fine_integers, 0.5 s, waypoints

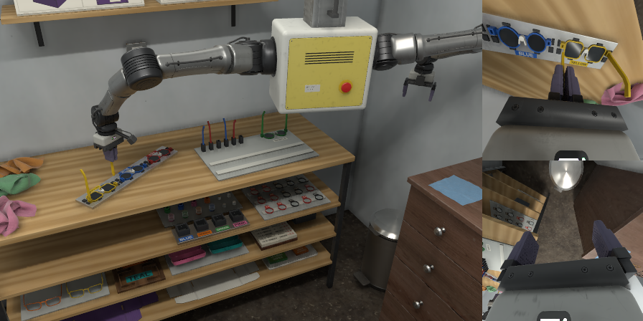R 241 -520 245, 0 0 -100, -57 -82 0, 94. L 66 732 141, 2 3 -100, -77 63 0, 5. Base. Camera -1389 459 959, 85 -12 -51, -14 -99 0
24072,-52016,24522,-29953,9406,25,9400,6562,73226,14059,-13334,28093,237,496,0,0,0

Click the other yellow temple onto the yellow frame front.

24074,-52015,24525,-29953,9406,25,9400,6494,73088,12754,-13303,28015,212,0,-6,3,3
